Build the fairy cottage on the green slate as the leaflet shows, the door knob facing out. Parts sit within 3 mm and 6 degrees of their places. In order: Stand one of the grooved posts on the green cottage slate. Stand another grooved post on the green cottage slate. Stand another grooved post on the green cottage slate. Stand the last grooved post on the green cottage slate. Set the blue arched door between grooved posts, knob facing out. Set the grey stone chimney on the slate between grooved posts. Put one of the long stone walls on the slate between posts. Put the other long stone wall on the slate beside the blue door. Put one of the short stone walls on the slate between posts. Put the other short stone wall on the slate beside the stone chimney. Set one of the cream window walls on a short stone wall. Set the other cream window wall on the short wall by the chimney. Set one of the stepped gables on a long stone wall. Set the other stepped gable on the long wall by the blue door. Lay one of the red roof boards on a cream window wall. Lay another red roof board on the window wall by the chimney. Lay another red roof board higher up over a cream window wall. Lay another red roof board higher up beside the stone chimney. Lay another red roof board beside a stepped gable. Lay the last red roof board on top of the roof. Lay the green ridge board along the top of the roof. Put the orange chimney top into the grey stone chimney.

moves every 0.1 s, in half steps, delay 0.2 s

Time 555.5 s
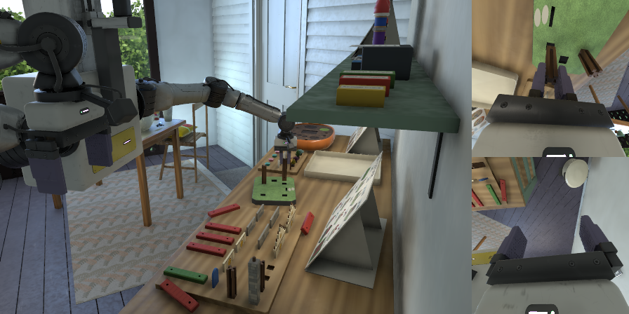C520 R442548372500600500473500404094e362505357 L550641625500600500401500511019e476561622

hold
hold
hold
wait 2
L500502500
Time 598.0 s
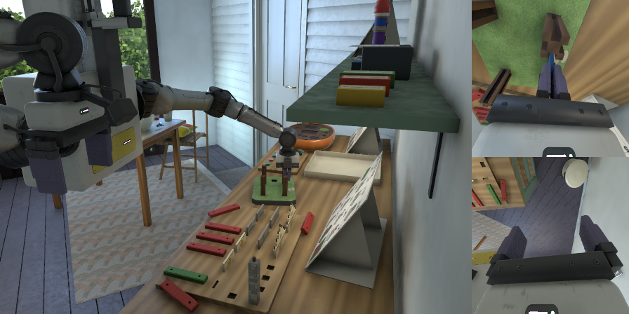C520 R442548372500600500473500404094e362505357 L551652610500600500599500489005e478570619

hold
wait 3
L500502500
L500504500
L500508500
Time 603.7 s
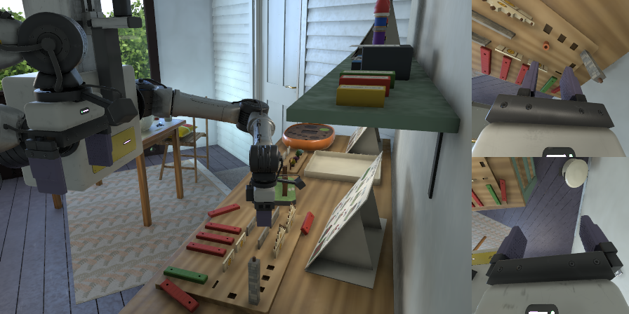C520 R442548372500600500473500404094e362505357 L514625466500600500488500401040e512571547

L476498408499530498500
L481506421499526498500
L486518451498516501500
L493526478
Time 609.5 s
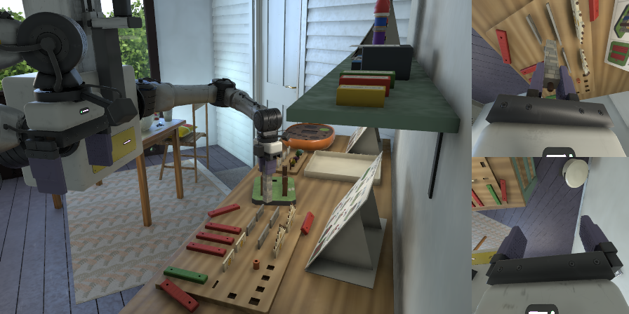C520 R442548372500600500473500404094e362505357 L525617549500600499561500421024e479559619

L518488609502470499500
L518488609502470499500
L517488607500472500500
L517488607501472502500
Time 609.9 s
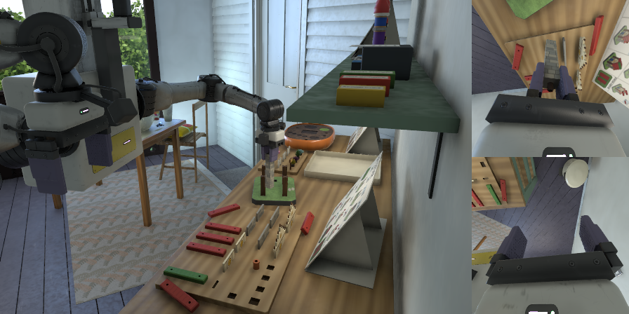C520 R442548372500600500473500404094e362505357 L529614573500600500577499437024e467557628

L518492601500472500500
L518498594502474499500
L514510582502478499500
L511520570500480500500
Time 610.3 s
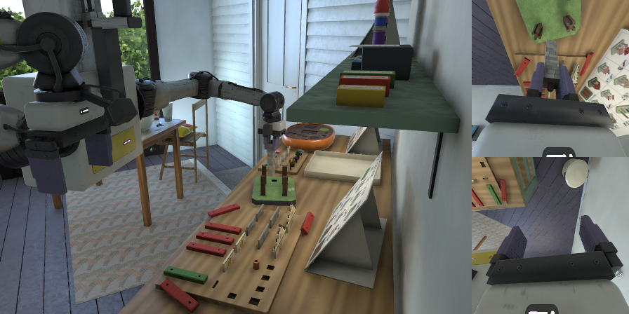C520 R442548372500600500473500404094e362505357 L534612599500600499590500457024e459555632

L512534574500478500500
L514544585502476499500
L516550591502476499500
L516552591500476500500
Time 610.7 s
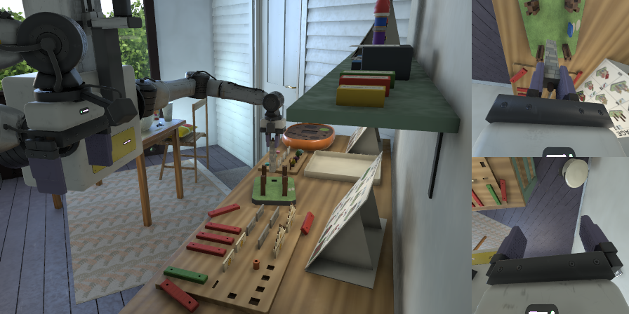C520 R442548372500600500473500404094e362505357 L536618614500600499596500470024e458555633

L513552573500480500500
L510550554502484499500
L505542528e517506493
L502530511
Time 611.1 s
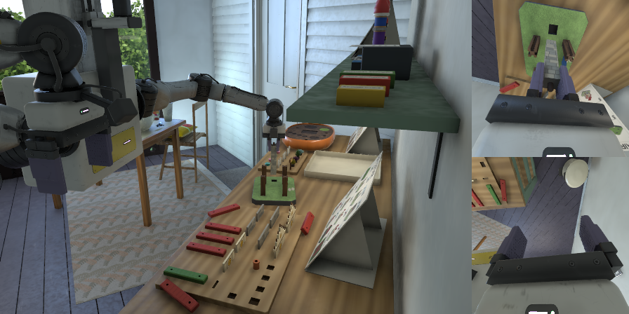C520 R442548372500600500473500404094e362505357 L539629631500600499599500487024e462559631

L502516503500500500500
L500510500
hold
hold
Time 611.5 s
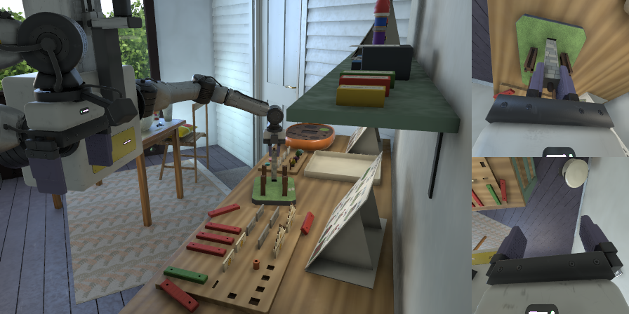C520 R442548372500600500473500404094e362505357 L539635634500600499599500489024e463559630

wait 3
L500502500
L503506501
L503508501
L500510500
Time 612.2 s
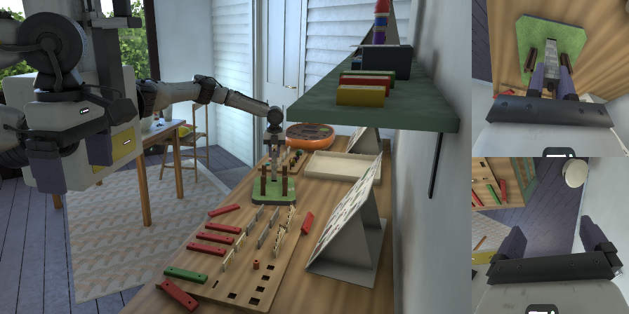C520 R442548372500600500473500404094e362505357 L540636634500600499599500489024e464559629

L500510500
L500510500
L500510500
L500512500
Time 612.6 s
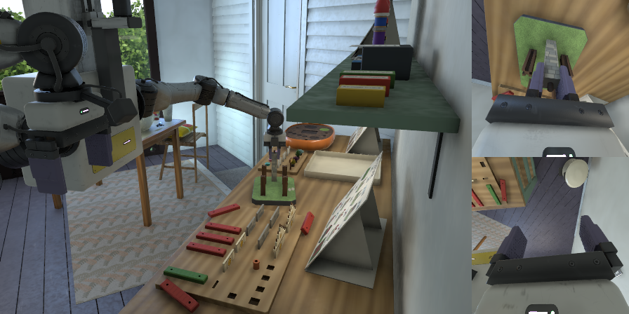C520 R442548372500600500473500404094e362505357 L540638634500600499599500489024e464560629

L500510500
L499508498
L500506500
L500504500
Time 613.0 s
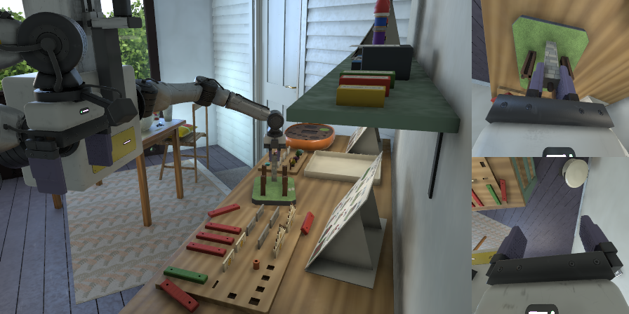C520 R442548372500600500473500404094e362505357 L540640634500600500599500489024e465561629

hold
hold
L500500500500500500523
hold
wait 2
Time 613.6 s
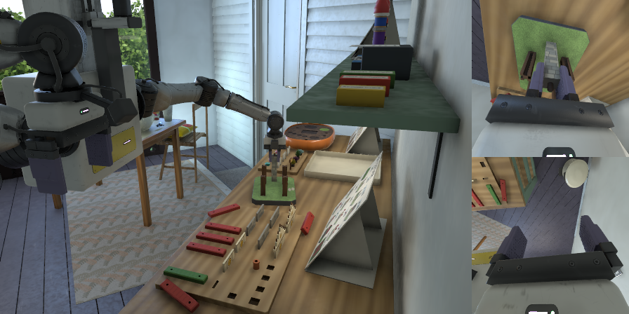C520 R442548372500600500473500404094e362505357 L540641634500600500599500489024e465561629

hold
hold
hold
hold
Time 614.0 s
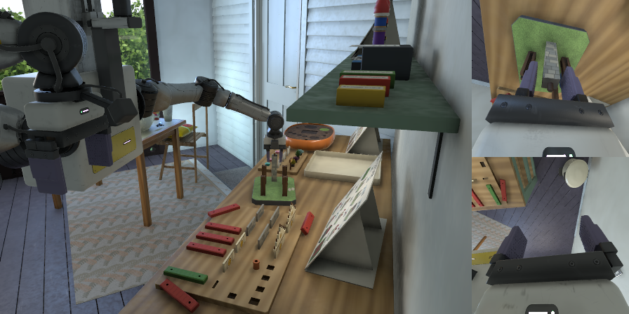C520 R442548372500600500473500404094e362505357 L540641634500600500599500489047e465561628

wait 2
L500490500
L500476500
L500456500
L499444498
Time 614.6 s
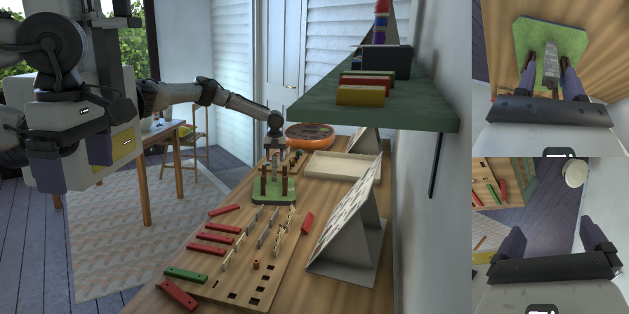C520 R442548372500600500473500404094e362505357 L540638634500600500599500489047e465560629

L499444491
L498454479500502500482
L496482455500504500500
L493510432500506500500
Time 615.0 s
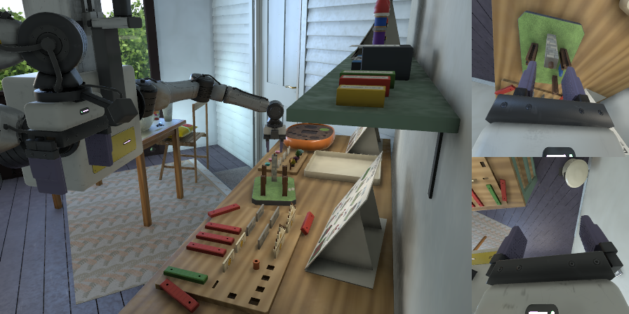C520 R442548372500600500473500404094e362505357 L539626631501600500599499488047e461557631

L492524409500506500500
L490526400500508500500
L490528396498510501500
L490528396498508501500
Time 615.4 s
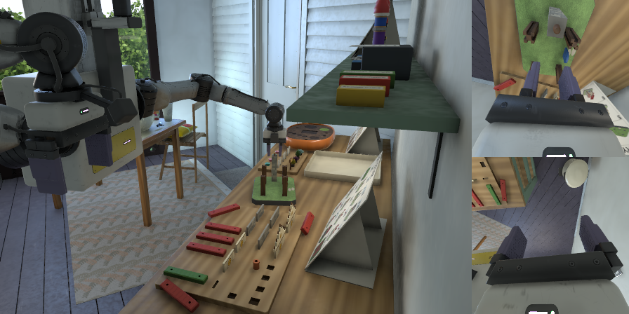C520 R442548372500600500473500404094e362505357 L537631611501600500598500482029e462558631

L490528393500508500500e534508482
L490528393500510500500
L490526396500510500500
L488528397498508501500
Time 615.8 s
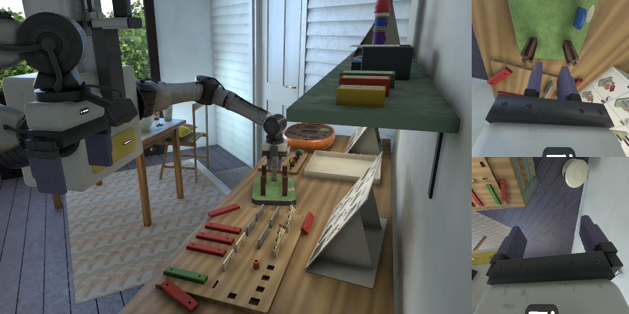C520 R442548372500600500473500404094e362506357 L536636590500600500597500477029e469560627

L490528396498508501500
L491528395500510500500
L489528394500510500500
L488528397500508500500
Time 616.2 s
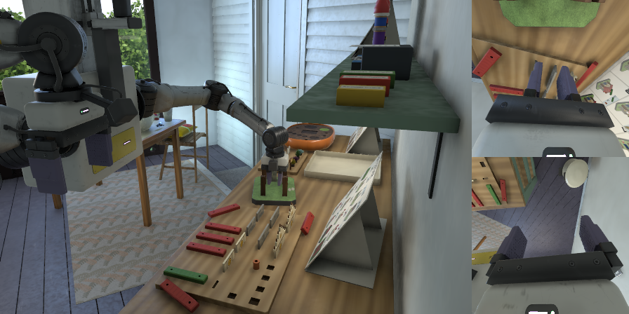C520 R442548372500600500473500404094e362506357 L533643564500600500595500469029e478565619

L492532409500508500500e543522454
L495534428e537520455
L498534458500504500500
L498532482
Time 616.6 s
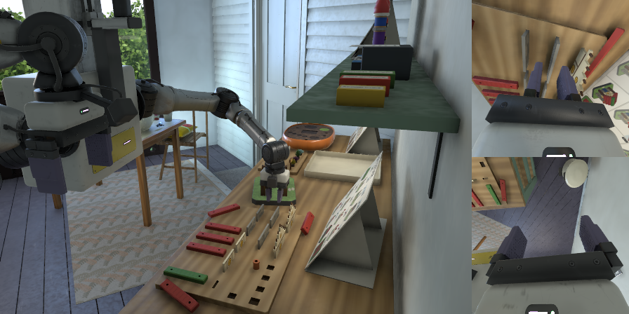C520 R442548372500600500473500404094e362505357 L531650547500600500594500465029e488571609

L498522497
L499510498
L500504500
hold
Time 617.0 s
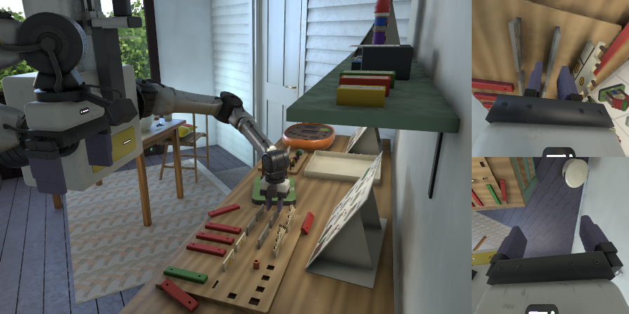C520 R442548372500600500473500404094e362505357 L531655545500600500593500464029e489574606

hold
hold
hold
L501508502
L502520503
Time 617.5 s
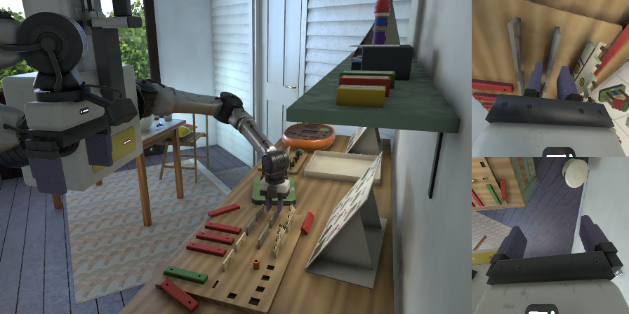C520 R442548372500600500473500404094e362505357 L531655545500600500593500464029e489574606

L501530502
L500532500
L500522500
L500510500
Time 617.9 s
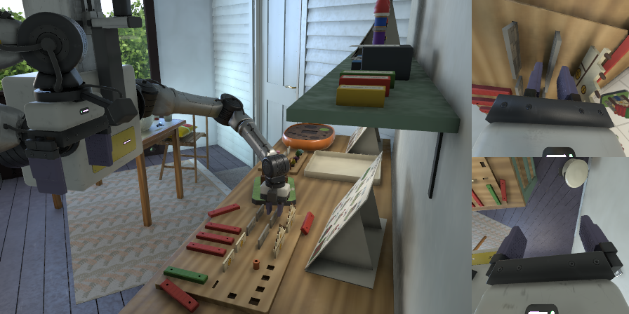C520 R442548372500600500473500404094e362505357 L531660545500600500593500464029e490576605

L501504502
hold
hold
L500500500500500500472
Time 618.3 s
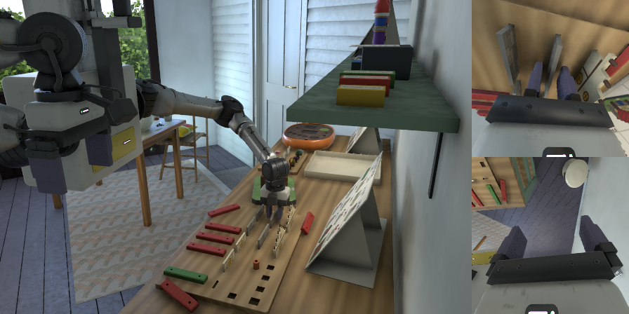C520 R442548372500600500473500404094e362505357 L531662546500600500593500464029e490577604

hold
hold
hold
hold
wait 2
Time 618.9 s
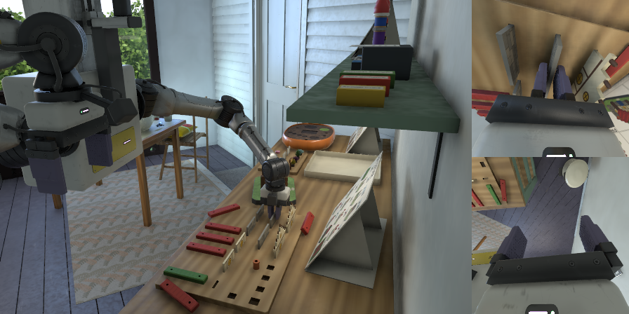C520 R442548372500600500473500404094e362505357 L531662546500600500593500464007e490577604

hold
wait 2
L500488500
L500476500
L500462500
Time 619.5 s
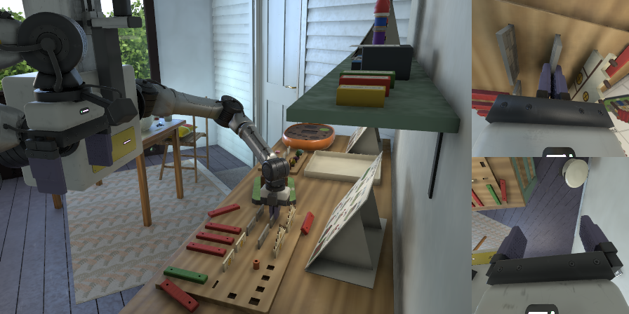C520 R442548372500600500473500404094e362505357 L531660545500600500593500464005e490577605

L499450503
L500446517500498500500
L497448538500496500500e479466533
L495454564500492500500e465464545
